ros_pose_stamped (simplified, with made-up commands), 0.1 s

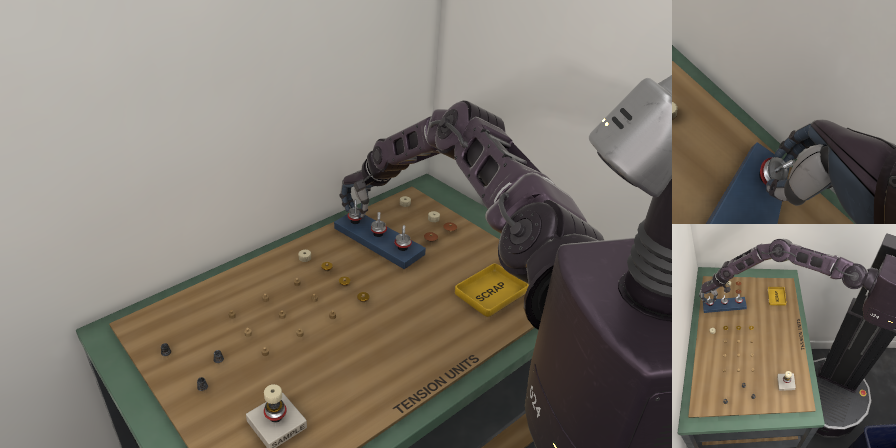R 214 -757 61, 1 0 -100, 52 -85 0, 25, tips 12 20 104, 20 57 105, 5 57 105, -9 36 47, -18 35 43. Base. Camera 377 370 837, -8 -81 -58, -99 12 -2
pose: {position: {x: 0.2138, y: -0.7571, z: 0.0609}, orientation: {x: -0.963, y: -0.270, z: -0.003, w: 0.001}}
gripper: {position: 0.0246}
thumb: {thumb_x: 0.0119, thumb_y: 0.0197, thumb_z: 0.1042}
index: {index_x: 0.0202, index_y: 0.0572, index_z: 0.1051}
middle: {middle_x: 0.0048, middle_y: 0.0565, middle_z: 0.1051}
ring: {ring_x: -0.0087, ring_y: 0.0363, ring_z: 0.0470}
little: {little_x: -0.0184, little_y: 0.0351, little_z: 0.0428}
base: {forward: 0.0000, left: 0.0000, turn_left: 0.000}

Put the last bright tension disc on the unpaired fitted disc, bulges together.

pose: {position: {x: 0.2135, y: -0.7569, z: 0.0672}, orientation: {x: -0.963, y: -0.268, z: -0.004, w: 0.001}}
gripper: {position: 0.0341}
thumb: {thumb_x: 0.0124, thumb_y: 0.0137, thumb_z: 0.1042}
index: {index_x: 0.0202, index_y: 0.0638, index_z: 0.1051}
middle: {middle_x: 0.0048, middle_y: 0.0636, middle_z: 0.1050}
ring: {ring_x: -0.0088, ring_y: 0.0355, ring_z: 0.0479}
little: {little_x: -0.0182, little_y: 0.0346, little_z: 0.0443}
base: {forward: -0.0001, left: -0.0001, turn_left: 0.000}
